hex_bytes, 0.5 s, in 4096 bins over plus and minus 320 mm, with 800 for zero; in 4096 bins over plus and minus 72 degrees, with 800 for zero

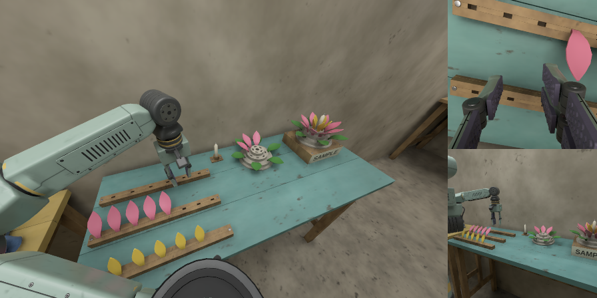R -145 397 323, 0 100 1, -84 0 -54, 41. Base. Camera 1349, 0 65 76, 100 0 0

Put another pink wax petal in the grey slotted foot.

85C98989A80B7FE91CA93800800800
